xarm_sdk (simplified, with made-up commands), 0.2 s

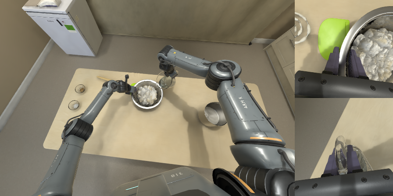R 610 -328 941, 14 -51 -85, -96 -27 0, 18. L 613 12 835, 29 -34 -89, -50 -85 16, 24. Base. Camera 214 -13 1612, 35 -9 -93, -24 -97 0
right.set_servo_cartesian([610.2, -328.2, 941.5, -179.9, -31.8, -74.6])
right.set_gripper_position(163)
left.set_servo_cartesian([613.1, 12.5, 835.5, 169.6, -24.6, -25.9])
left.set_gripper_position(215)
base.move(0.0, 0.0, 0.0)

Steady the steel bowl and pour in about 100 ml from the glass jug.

right.set_servo_cartesian([611.8, -328.1, 945.5, -179.9, -31.2, -74.7])
right.set_gripper_position(0)
left.set_servo_cartesian([615.3, 11.8, 836.4, 170.1, -24.6, -25.4])
left.set_gripper_position(0)
base.move(0.0, 0.1, 0.0)
